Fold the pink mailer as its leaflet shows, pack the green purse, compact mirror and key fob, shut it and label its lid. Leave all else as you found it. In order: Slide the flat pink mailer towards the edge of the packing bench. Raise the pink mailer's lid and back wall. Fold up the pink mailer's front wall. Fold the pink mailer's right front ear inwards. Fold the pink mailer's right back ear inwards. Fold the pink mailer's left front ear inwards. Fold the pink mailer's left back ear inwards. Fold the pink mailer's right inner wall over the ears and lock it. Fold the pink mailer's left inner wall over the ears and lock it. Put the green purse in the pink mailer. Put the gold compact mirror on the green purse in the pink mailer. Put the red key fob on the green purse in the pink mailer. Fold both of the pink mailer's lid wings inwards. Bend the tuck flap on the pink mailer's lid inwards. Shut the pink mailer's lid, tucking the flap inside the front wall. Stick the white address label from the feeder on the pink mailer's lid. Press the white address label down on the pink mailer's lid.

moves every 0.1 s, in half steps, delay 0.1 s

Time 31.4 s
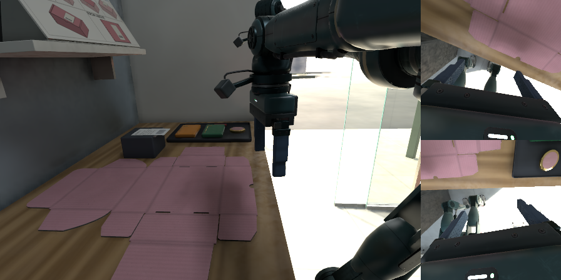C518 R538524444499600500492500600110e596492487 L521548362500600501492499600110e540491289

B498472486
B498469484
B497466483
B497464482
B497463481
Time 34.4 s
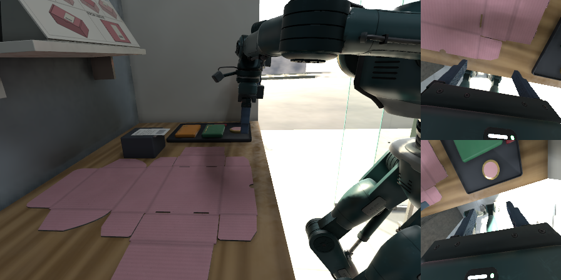C518 R538530495490599489524513596062e607479541 L516549424491600502511499599100e534491349

R415522433487512513460e429480466 L458504455500500507500
R415522433488512511460e429482462 L456506454502500508500
R415520433488512511465e430490460 L456504454502500508500
R414520435486512510500e431496459 L456504454501498510500
R415520436486512510500 L458504455501498510500
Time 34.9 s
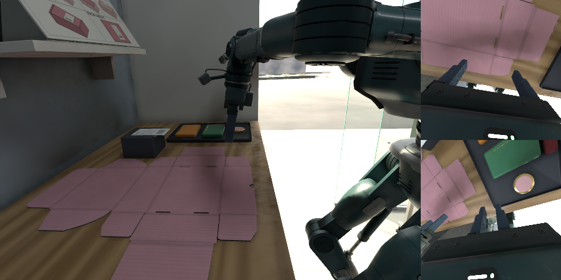C518 R516536478480596480532526591017e588475532 L505551411484599502511500599100e535492338

R415520436488512511500 L458506455502500508500
R415520433487512513500 L456506454502500508500
R414520435487512513500 L456504454501500510500
R414520435488512511500 L458504455499500509500
R414520435488512511500 L458504455502498508500
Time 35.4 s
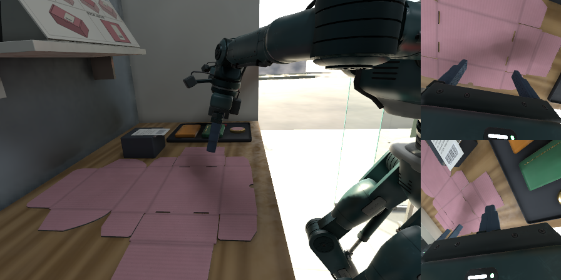C518 R494542460469591471538539584000e571477520 L493552399476597503511500599100e538493329

R418526433488512511500 L457510457502498508500
R422534433488512511500e450530435 L456516458502500508500
R434548437490510508500 L461528469502500508500
R448562438 L464540478501500510500
R460574442498502503500 L472552491501500510500
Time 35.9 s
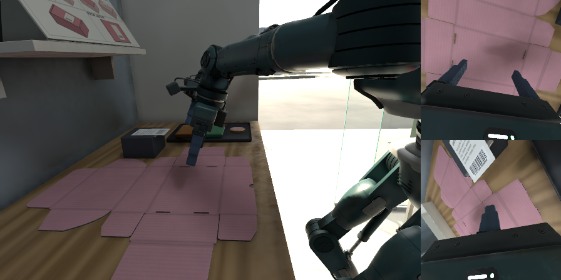C518 R474550443460585466543550575000e556485503 L482556388468595504510500599100e540496323

R468576447 L478552497502498508500
R482550466 L489534502
hold
hold
hold
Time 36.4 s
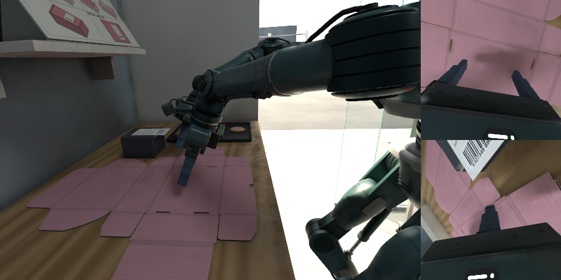C518 R467564432458584465543552574000e550496491 L478565387463593504509500600100e540501323

R491528492 L496528492
R486552486500498500500 L492554487500498500500
R490550486 L495552489
R495526497 L498526499
R502514501 L502512501
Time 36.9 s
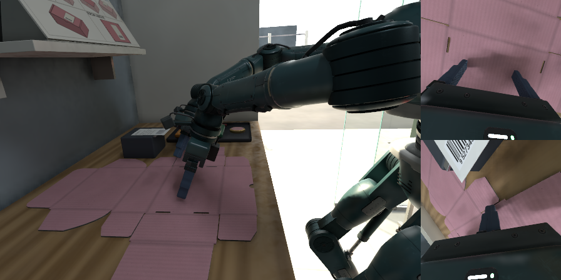C518 R465572430459584465542552575000e549502487 L477573385463593503509500600100e540505324

R504516501 L503512499
R515516496 L513512495
R530514491 L527512489
R548514482 L544512481501500498500e516492465
R560514475e505458511 L556512475
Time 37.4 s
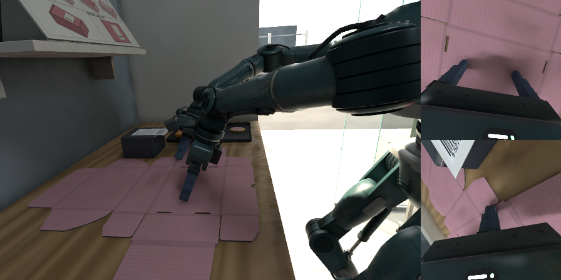C518 R467572430457583465541553574000e550501488 L479574384462592503509500600100e541505322

R573516470502500497500e504450505 L569512469
R582514468501502496500e506458509 L577512468499500497500
R594516464e508478517 L587512464499502497500
R598516462502500494500e506492516 L591512462
R601516462 L592512460
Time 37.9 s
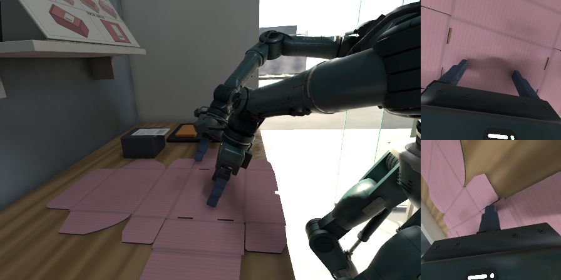C518 R484572423456583465542553573000e551490492 L496574377461592504510500599100e548503310

R600514459501502496500 L592512460499502494500
R497502501500500500510 L494502501500500500500
R496498502502500501505
R496502502 L471502512
hold
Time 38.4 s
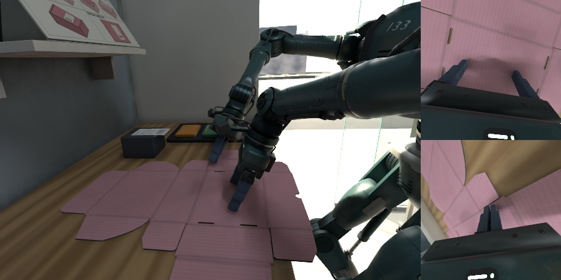C518 R493572420456583466542553574000e552488494 L504574374461592504511500599100e552503304

hold
hold
R493494503499504497500 L519494496499504497500
R489490505499508494500 L536490493501506496500
R492496504 L528496495501506496500
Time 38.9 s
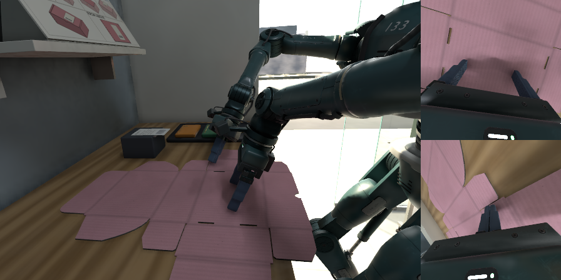C518 R492572420456583466543552573000e552488493 L506574374461592504512500599100e553503303

R497506501 L510508499
R500514500 L502514501
R501514498 L500514500
R508508496 L507510497
R514508493 L516510494501498498500
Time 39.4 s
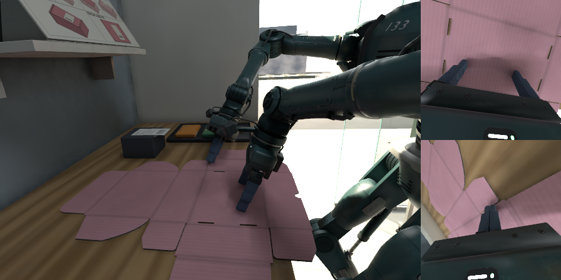C518 R491572420456584467546552572000e552489493 L509574373463593505515500599100e554503302

R528508487501498498500 L528510490
R537508484 L541510486
R545508480499496497500 L547510484501498498500
R549508480 L553510482499496497500
R552508480e499498497 L554510481
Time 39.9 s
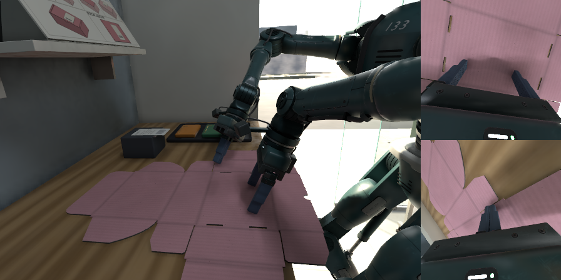C518 R498572418456584467545552573000e552488493 L516574371462592505514500599100e558504298

R552508477499498497500 L555510479501498496500
R549508477 L552510480
R545508480499496497500 L548510482499496497500
R537508484 L541510486e516500487
R532508485 L534510489e513500492
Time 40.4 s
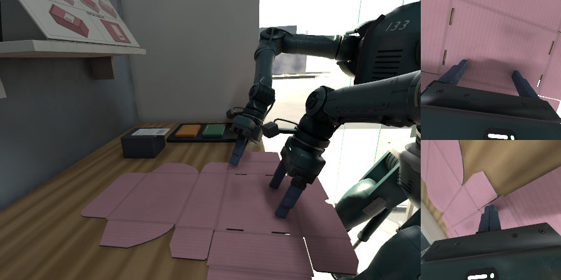C518 R510572413457584466543552573000e552488494 L529574366461592504511500599100e565504292

R521506490 L522510493e507498493
L512510496
hold
hold
R501474510492506494500
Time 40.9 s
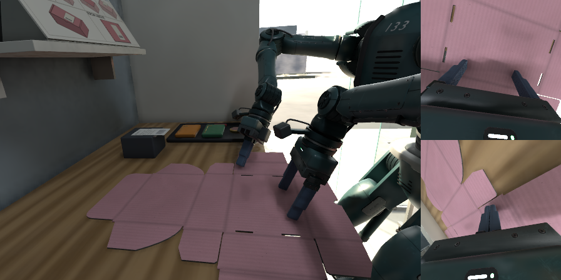C518 R513572412457584466543552574000e552488494 L532574365462592504511500599100e566504291

R495444521482514488500
R485438526469522482500 L503508499
R480452525461528476500e528492555 L500506500
R471468529458532472500e526508551 L500506500
R463478530458532472500 L500506500
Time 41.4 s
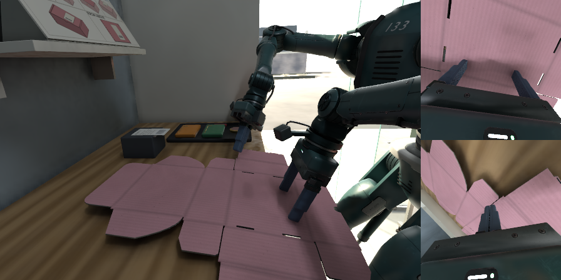C518 R511562416462581455560558555000e557485504 L533575365463593504511500599100e566504292

R460490531457532474500
R460494531457532474500
R459498533457532474500
R457498531457532474500
R456500530457532474500
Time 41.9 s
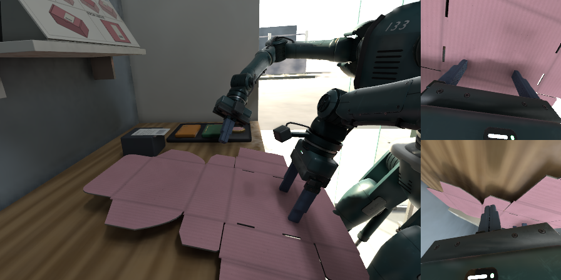C518 R499558425465567435586551506000e565499518 L533576365463593504511500599100e566504292

R455502528457532474500
R453510524458532472500
R453518516460532473500
R454526508459532475500
R456532502459532475500
